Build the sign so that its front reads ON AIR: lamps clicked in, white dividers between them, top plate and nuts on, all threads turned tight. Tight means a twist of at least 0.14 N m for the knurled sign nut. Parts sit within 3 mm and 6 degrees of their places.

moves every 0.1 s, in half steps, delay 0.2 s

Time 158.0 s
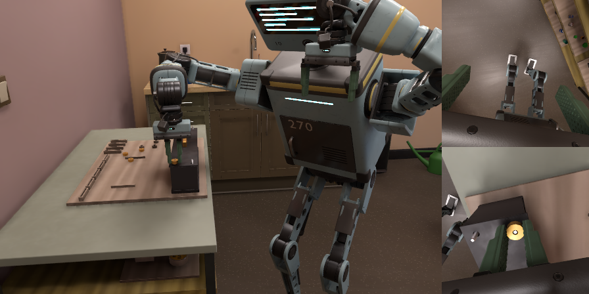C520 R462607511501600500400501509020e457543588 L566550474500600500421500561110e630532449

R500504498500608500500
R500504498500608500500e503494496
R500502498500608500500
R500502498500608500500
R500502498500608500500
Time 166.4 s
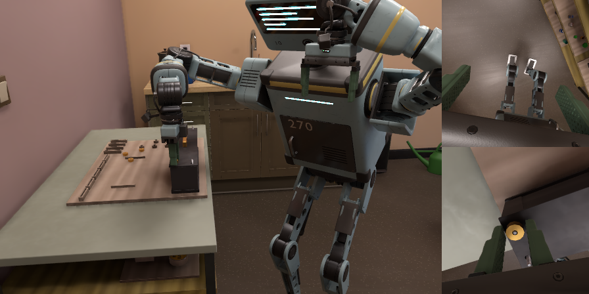C520 R462607511501600500484500599027e458540588 L566550474500600500421500561110e630531449

R500500500500388500500
R500500500500388500500
R500498500500388500500e496512499
R500500500500388500500
R500502500500390500500e496514499
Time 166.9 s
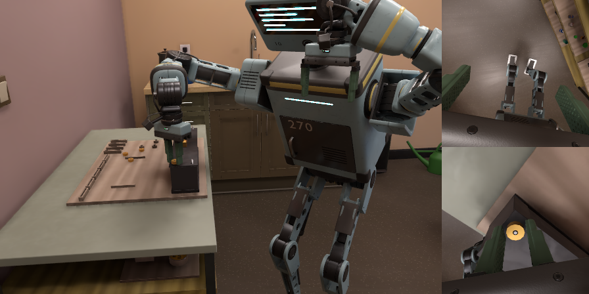C520 R462607511501600500406501535027e457543588 L566550474500600500421500561110e630531449

R498500500500388500500
R500500500500388500500
R500500500500388500500e496514499
R500500500500388500500
R500500500500388500500
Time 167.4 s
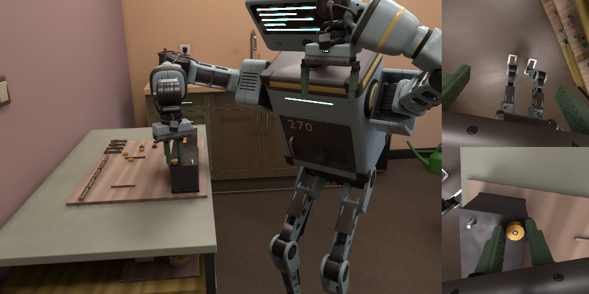C520 R462607511501600500423501437027e456546588 L566550474500600500421500561110e630531449

R500502500500388500500e498510500
R500500500500388500500
R500500500500388500500
R500498500498414500500
R500500500500458500500e497510504
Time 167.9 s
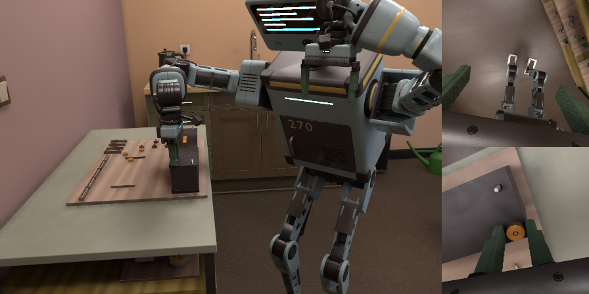C520 R462607511501600500516500401027e456548588 L566550474500600500421500561110e630531449

hold
hold
R500500500500500500473
hold
hold
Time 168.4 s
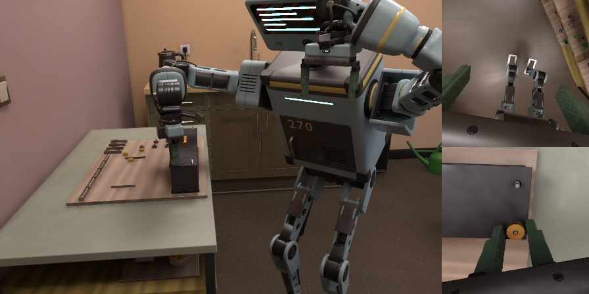C520 R462607511501600500535500406023e455550589 L566550474500600500421500561110e630531449

hold
R500500500500526500500
R500502500500570500500
R500502500500602500500
R500502500500610500500e502492500
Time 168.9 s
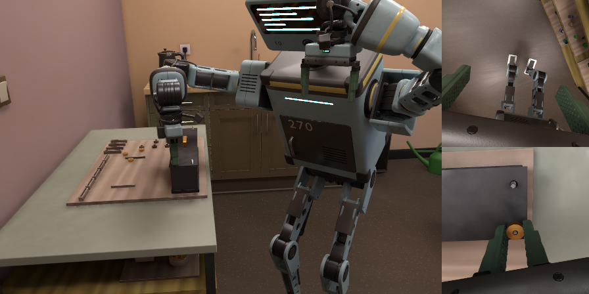C520 R462607511501600500511500401021e455549589 L566550474500600500421500561110e630531449

R500502500500612500500
R500502500500612500500
R500502500500610500500e502492502
R500502500500612500500
R500502500500612500500e502492498
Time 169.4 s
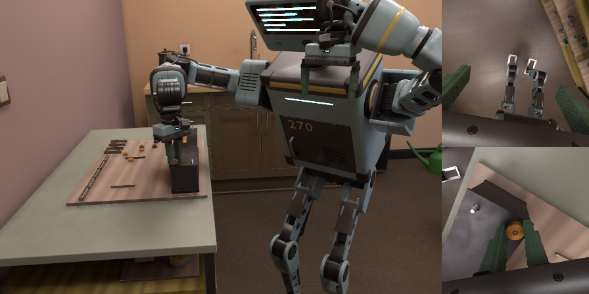C520 R462607511501600500420501440021e456546589 L566550474500600500421500561110e630532449

R500502500500612500500
R500502500500612500500e502492498
R500502500500612500500
R500502500500612500500
R500502500500612500500e502494498
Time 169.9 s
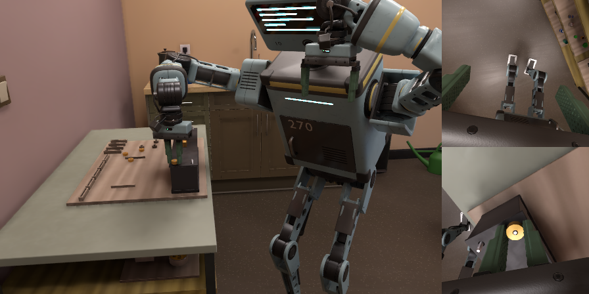C520 R462607511501600500408501539021e457543588 L566550474500600500421500561110e630531449

R500502500500612500500
R500502500500612500500
R500502500500612500500
R500502500500610500500e505488497
R500502500500612500500
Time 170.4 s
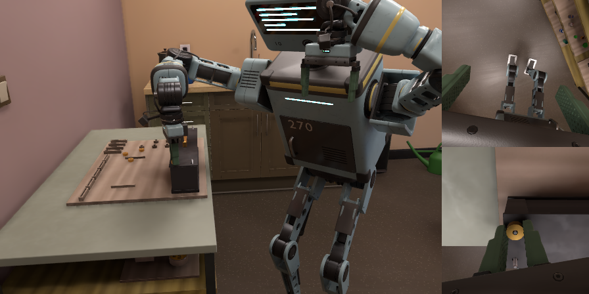C520 R462607511500600500488500599021e458540588 L566550474500600500421500561110e630532449

R500502500500612500500
R500502500500610500500e504490499
R500502500500612500500
R500502502500586500500
R500502502500542500500
